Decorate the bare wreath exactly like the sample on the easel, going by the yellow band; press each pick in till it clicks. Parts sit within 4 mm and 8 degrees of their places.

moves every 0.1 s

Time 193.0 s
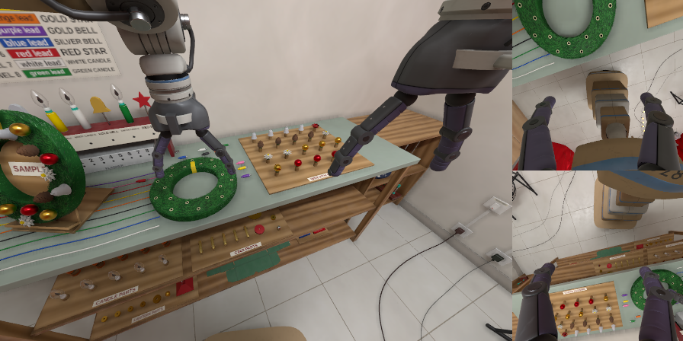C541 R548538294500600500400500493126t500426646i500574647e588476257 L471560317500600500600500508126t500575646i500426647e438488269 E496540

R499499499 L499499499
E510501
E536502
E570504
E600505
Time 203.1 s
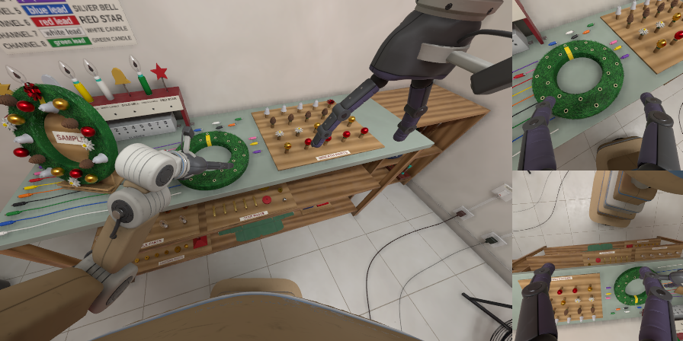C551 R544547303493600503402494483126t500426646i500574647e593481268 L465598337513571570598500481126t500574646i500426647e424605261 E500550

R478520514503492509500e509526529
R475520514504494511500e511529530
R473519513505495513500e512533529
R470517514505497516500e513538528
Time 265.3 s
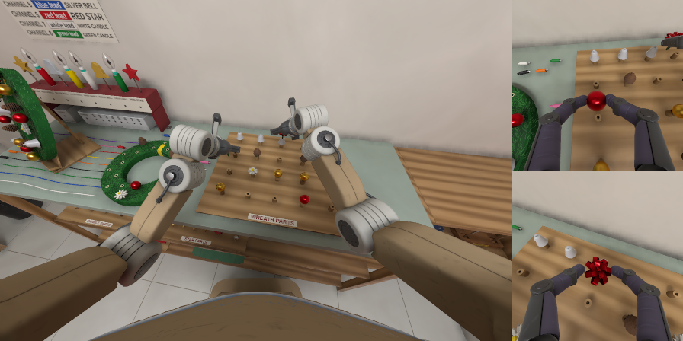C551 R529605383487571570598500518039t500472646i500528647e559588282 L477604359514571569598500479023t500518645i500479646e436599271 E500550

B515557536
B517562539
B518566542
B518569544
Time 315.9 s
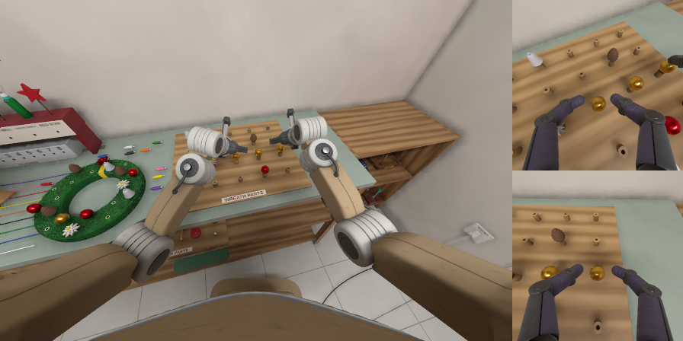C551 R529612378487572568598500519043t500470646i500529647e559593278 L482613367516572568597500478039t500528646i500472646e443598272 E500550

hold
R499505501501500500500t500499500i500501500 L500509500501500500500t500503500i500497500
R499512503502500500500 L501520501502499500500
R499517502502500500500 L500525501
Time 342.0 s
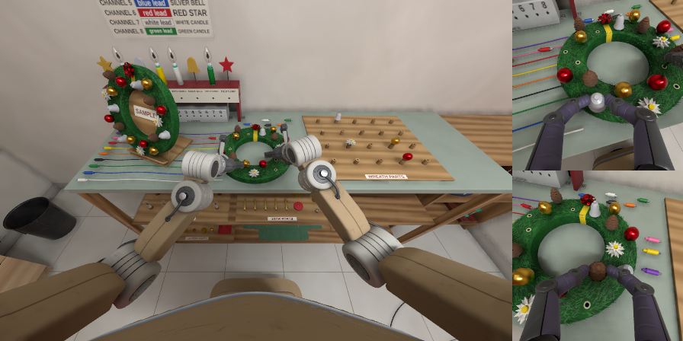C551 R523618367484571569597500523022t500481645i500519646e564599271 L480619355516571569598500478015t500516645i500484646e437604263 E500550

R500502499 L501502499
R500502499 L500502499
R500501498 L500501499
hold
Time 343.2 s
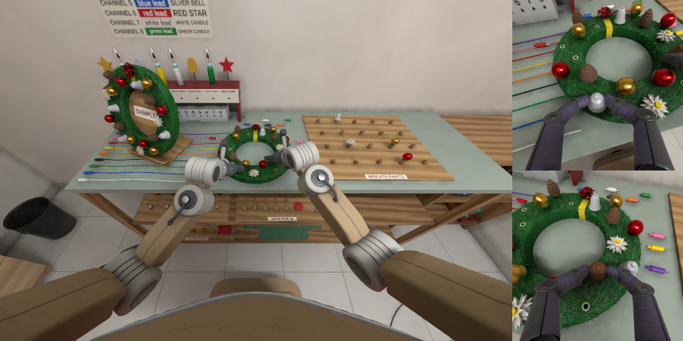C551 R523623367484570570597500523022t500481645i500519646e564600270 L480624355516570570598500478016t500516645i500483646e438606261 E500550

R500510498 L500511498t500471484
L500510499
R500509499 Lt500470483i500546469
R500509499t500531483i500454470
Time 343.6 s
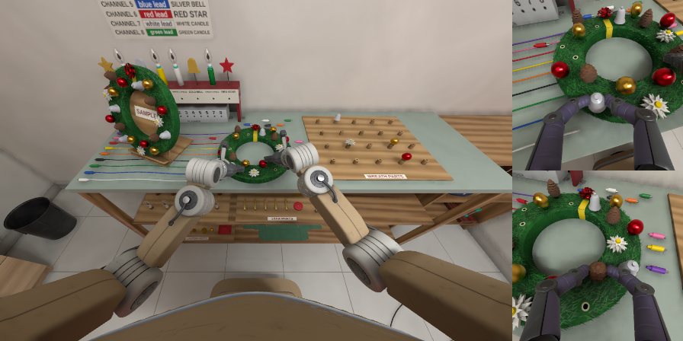C551 R523623368484569570597500523022t500481644i500520646e564601270 L480624356516570570598500478016t500515644i500483646e438606262 E500550

hold
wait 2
R500505499t500517494i500474489 L499505499t500484493i500527488
R500503499t500500501i500499500 L500502499t500499500i500501500
R501502499t500498500i500501500 L500502499t500502500i500498500
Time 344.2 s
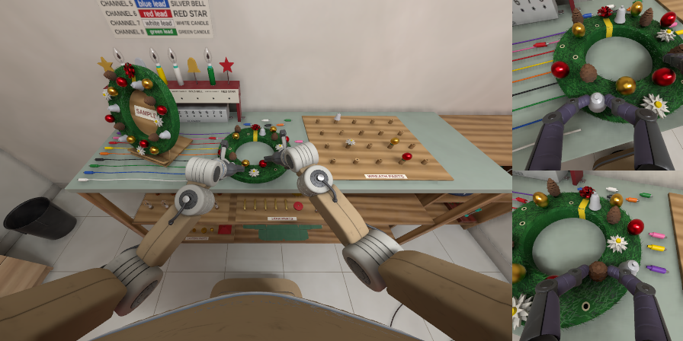C551 R523623368484570569597500523025t500479645i500521646e564600270 L480624356516570569598500478018t500517645i500482646e438605261 E500550

R501500499t500496500i500503500 L500500499t500504500i500497500
R500488498t500495500i500506500 L500491498t500508500i500493500
R500476499500500500500t500494500i500507500 L500480498t500509501i500492500
R499469507t500496501i500504500 L499473498t500506501i500494500
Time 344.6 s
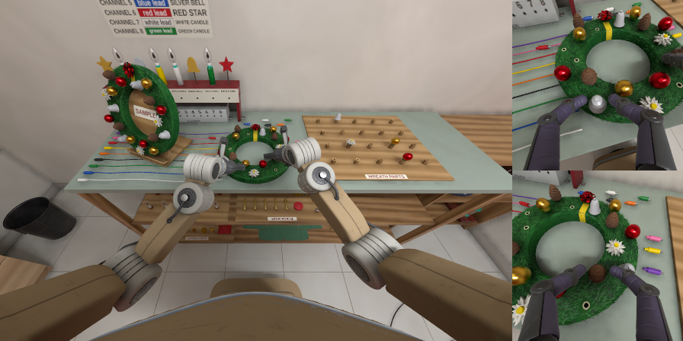C551 R523618367484571569597500523037t500473645i500527646e564600270 L480620355516571569598500478034t500526645i500475646e437605262 E500550

R498470516499501499500 L499473498t500502501i500498500
R498480521498501499500 L498478498499500500500
R498491521 L497486498498500501500
R499498512 L497492498
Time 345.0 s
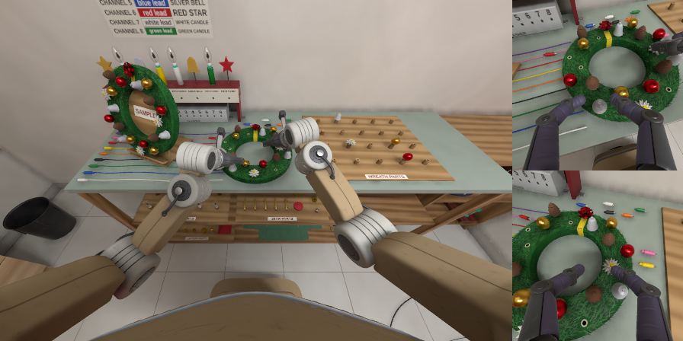C551 R522612376485572568598500522039t500472646i500528646e560593278 L479613354515572568598500478036t500526646i500474646e436602267 E500550

hold
hold
hold
R500499499
hold
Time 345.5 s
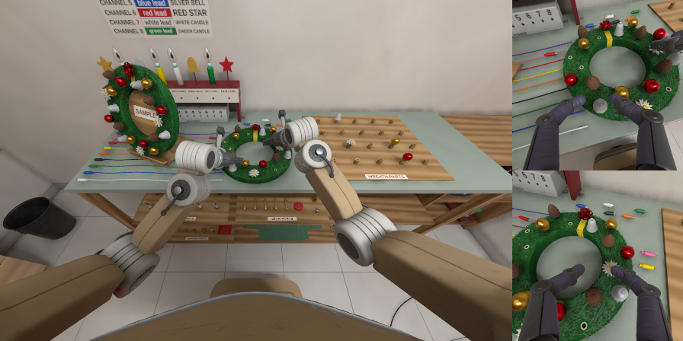C551 R522612376485572568598500522039t500472646i500528646e559592278 L479612354515572568598500478036t500526646i500474646e436602267 E500550

B501499498
B506494492
B513487483
B521480474
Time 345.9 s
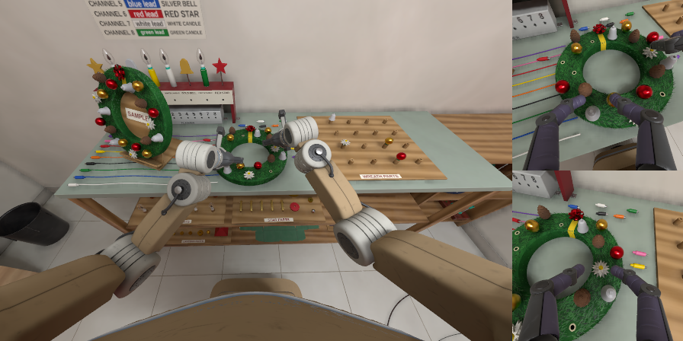C551 R522612376485572568598499522039t500472646i500528646e558592279 L479612355515572568598500478036t500526646i500474646e435602266 E500550

B527473465
B532467457
B537462450
B540459446
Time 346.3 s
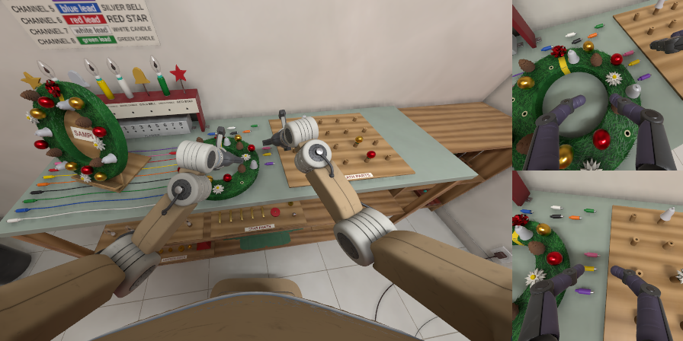C551 R522612376485572568598500522039t500472646i500528646e556592277 L479612354515572568598500478036t500526646i500474646e433602264 E500550

B543456443
B544455442
B544454442
B542455444
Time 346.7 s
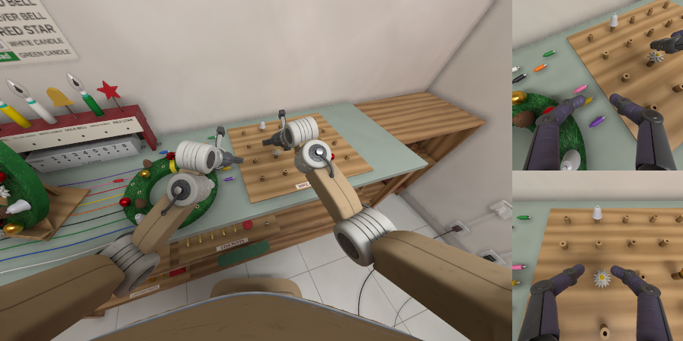C551 R522612376485572568598500522039t500472646i500528646e556592276 L479613354515572568598500478036t500526646i500474646e433602263 E500550

B538460449
B536463452
B531469459
B526475467
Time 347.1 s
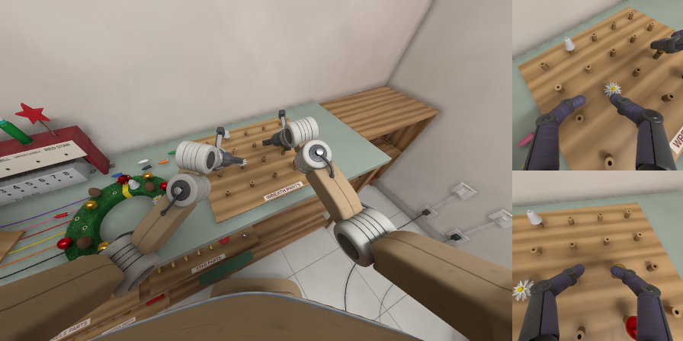C551 R522612375485572568598500522039t500472646i500528646e557592277 L479613354515572568598501478036t500526646i500474646e433602264 E500550

B518482476
B511488485
L499498498
hold
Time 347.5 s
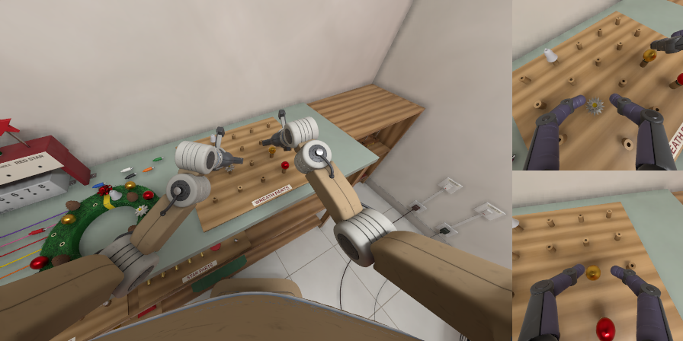C551 R521612375485572568598500522039t500472646i500528646e559592278 L479612354515572568598501478036t500526646i500474646e435602267 E500550

hold
hold
hold
hold
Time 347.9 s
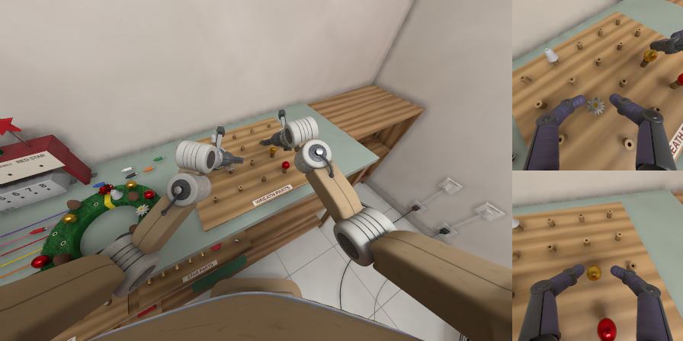C551 R522612376485572568598500522039t500472646i500528646e559592278 L479612354515572568598500478036t500526646i500474646e436602267 E500550

hold
R497505500501500500500t500497500i500503500 L498506499501500500500t500507500i500493500
R495511501502500501500 L496515500502500499500
R495516501 L496521500
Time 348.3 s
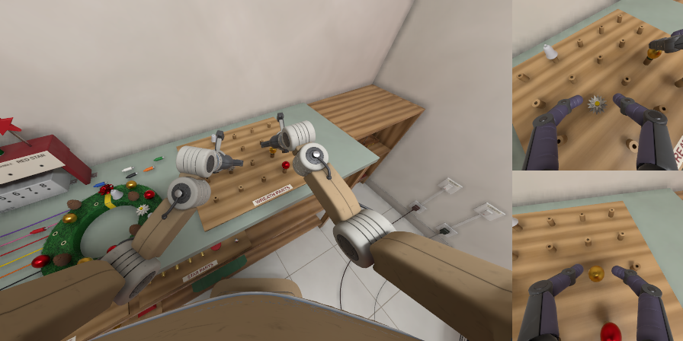C551 R521615377485571569598500522043t500470646i500530646e559593278 L478617355516571569598500478047t500532646i500469646e436604264 E500550

R497518500 L498521500
R499518499 L500520499
R500514499 L500517499
R500507498 L500510498
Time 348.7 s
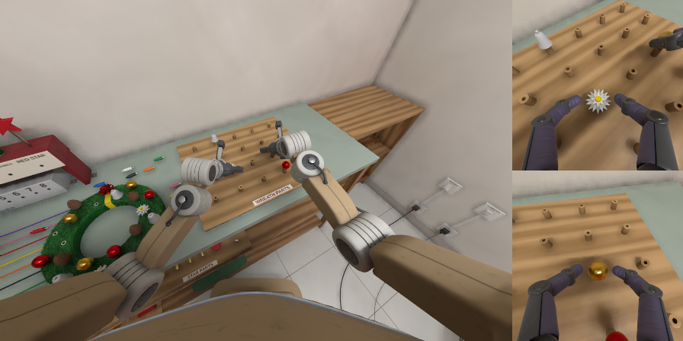C551 R520622377484571569598500522044t500469646i500530646e558594276 L477625355516571569598500478050t500533646i500467646e439606259 E500550

R500501498
hold
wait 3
R501498500 L501498500
hold
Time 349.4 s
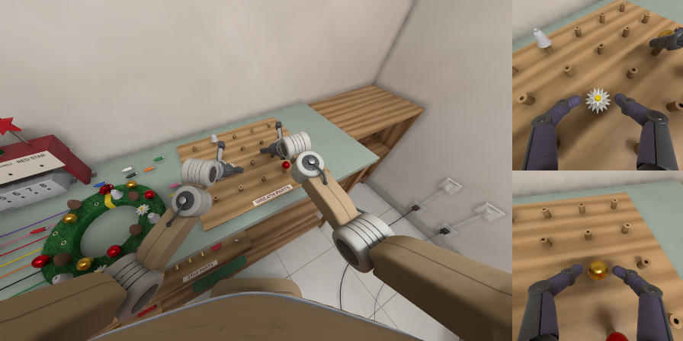C551 R520623377484571569598500522044t500469646i500530646e559594276 L478625355516571569598500478050t500533646i500467646e439606259 E500550

hold
R501499499
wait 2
Rt500505500i500496500 Lt500495500i500505500
R500498499
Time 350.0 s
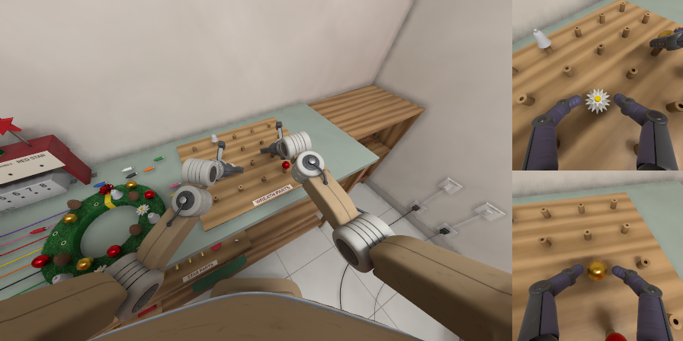C551 R520623377484571569598500522040t500472646i500529646e559594276 L478625355516571569598500478045t500531646i500469646e439606259 E500550

Rt500505500i500496500 Lt500495500i500505500
Rt500505500i500496500 Lt500495500i500505500
Rt500505500i500496500 Lt500495500i500505500
Rt500505500i500496500 Lt500495500i500505500
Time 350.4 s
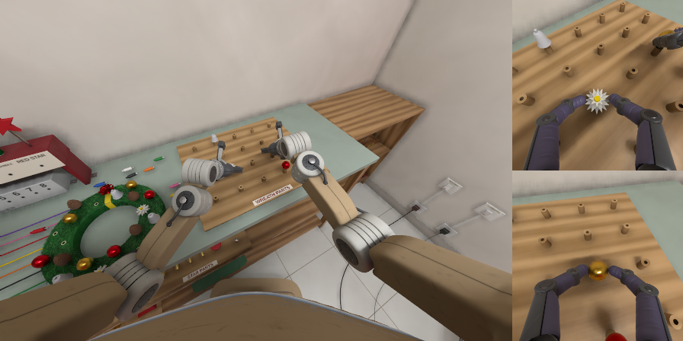C551 R520623377484571569598500522029t500478646i500524646e559594276 L478625355516571569598500478034t500525646i500475647e439606259 E500550

Rt500505500i500496500 Lt500495500i500505500
Rt500501500i500499500 Lt500494498i500509498
Rt500512495i500481493 Lt500481492i500528488
Rt500524488i500464482 Lt500470485i500543476
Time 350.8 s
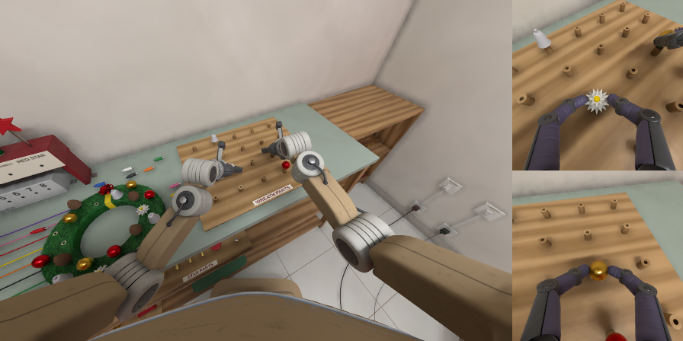C551 R520623377484571569598500522025t500481645i500522646e558594276 L478625355516571569598500478029t500522646i500477646e439606259 E500550

Rt500533481i500454471 Lt500467482i500547471
Rt500531483 Lt500467483
Ri500454472
hold
R500495498t500528486i500456475 L500495499
